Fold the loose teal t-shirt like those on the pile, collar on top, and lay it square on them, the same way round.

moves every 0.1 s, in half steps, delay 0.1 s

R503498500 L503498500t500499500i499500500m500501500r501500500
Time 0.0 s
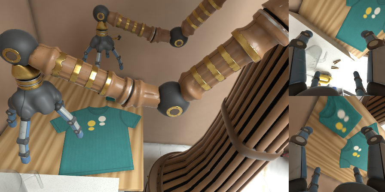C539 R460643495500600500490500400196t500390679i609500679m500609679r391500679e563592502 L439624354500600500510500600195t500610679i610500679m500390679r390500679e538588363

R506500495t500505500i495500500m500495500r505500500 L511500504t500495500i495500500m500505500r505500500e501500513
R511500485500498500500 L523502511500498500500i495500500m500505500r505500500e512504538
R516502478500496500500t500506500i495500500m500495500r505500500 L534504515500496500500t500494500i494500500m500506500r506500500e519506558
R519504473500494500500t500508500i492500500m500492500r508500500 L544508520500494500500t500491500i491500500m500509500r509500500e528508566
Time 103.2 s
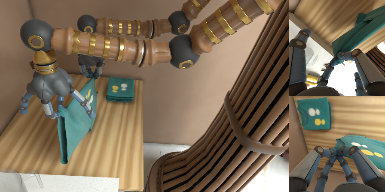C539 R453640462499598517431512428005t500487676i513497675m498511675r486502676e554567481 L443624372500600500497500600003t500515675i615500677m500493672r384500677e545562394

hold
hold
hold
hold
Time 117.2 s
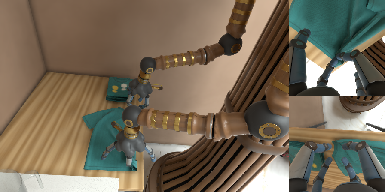C539 R513681462487598513432501426055t500463679i537500679m500537679r463500679e620582473 L508694376501600501497499600000t500512674i616500677m500492672r384500677e598582345

L485508498
L487510501
L492508499
hold
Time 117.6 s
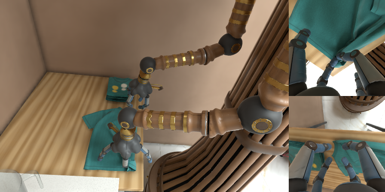C539 R513681462487598513432501426055t500463679i537500679m500537679r463500679e620582473 L505696376501600501497499600000t500512674i616500677m500492672r384500677e596582350

hold
L502498499
hold
L504500502
L508500503
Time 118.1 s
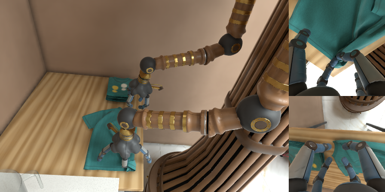C539 R513681462487598513432501426055t500463679i537500679m500537679r463500679e620582473 L505696376500600500497500600000t500512674i616500677m500492672r384500677e596582349

L514498504
L517498504e504498478
L518500505e503498479
L520502504e505498485
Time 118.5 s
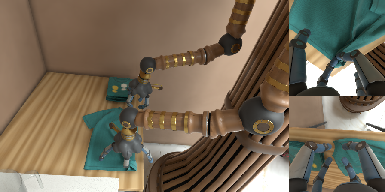C539 R513681462487598513432501426055t500463679i537500679m500537679r463500679e620582473 L508696376500600500497500600000t500512674i616500677m500492672r384500677e597582345

L518504505
L515506505
L514506504
L513506502
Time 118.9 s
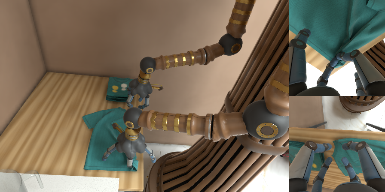C539 R513681462487598513432501426055t500463679i537500679m500537679r463500679e620582473 L511698377500600500497500600000t500512674i616500677m500492672r384500677e598582343

L510506502
hold
L503500500498500501500t500499500i501500499m500501500r499500500
L502498499t500503502i512500494m500496503r489500495
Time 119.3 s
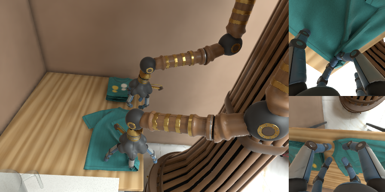C539 R513681462487598513432501426055t500463679i537500679m500537679r463500679e620582473 L512699378500600500497500600000t500512674i616500677m500492672r384500677e599582343

L502496499t500510504i517500491m500488506r482500490
L501490502t500517504i522500486m500479506r478500486
L501482502t500509503i518500488m500488504r481500487
L502472499t500508501i514500489m500489502r486500489
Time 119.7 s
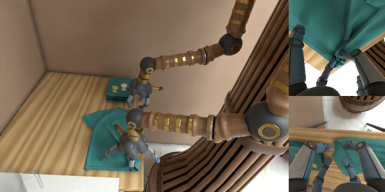C539 R513681462487598513432501426055t500463679i537500679m500537679r463500679e620582473 L512697378500600500497500600027t500524678i635500666m500478678r365500666e599582341

L499462496t500503500m500496501r493500494
L492452497t500506500m500494500
L483448496
L471452494
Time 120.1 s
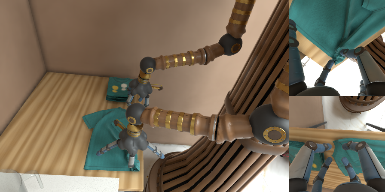C539 R513681462487598513432501426055t500463679i537500679m500537679r463500679e620582473 L511689377499600500497500600040t500530679i645500658m500471679r355500658e601581339

L469464495m500498500
L483482499
L496494498500500500500
L503498500
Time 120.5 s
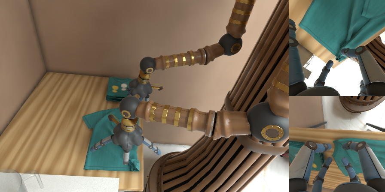C539 R513682462487598513432501426055t500463679i537500679m500537679r463500679e620582473 L506683376500600500497500600044t500532679i646500658m500468679r354500657e600582342

hold
hold
hold
Le496502495
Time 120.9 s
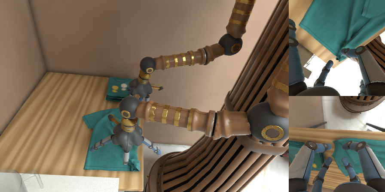C539 R513681462487598513432501426055t500463679i537500679m500537679r463500679e620582473 L506682376500600500497500600044t500532679i646500658m500468679r354500657e600582341

R500498500
Re497512497 Le499512496
Re502522496 Le503520495
Re503528497 L503498500e502528493
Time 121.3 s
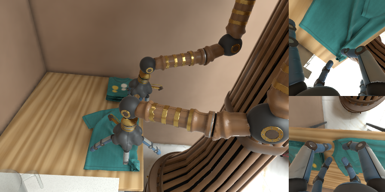C539 R513682462487598513432501426055t500463679i537500679m500537679r463500679e621585472 L506683376500600500497500600044t500532679i646500658m500468679r354500657e600584340

Re504530499 Le502530493
Re504534499 Le503532495
Re503538497 Le503536495
Re503540500 Le502540496
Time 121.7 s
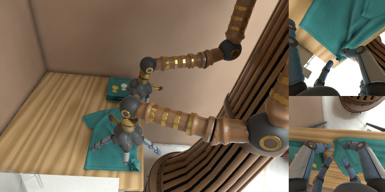C539 R513681462487598513432501426055t500463679i537500679m500537679r463500679e623592472 L506682376499600500497500600044t500532679i646500658m500468679r354500657e601591337

Re502542499 Le502540496
Re502540499 Le502540496
Re499540498 Le502540499
Re497540500 L501498502e500540500
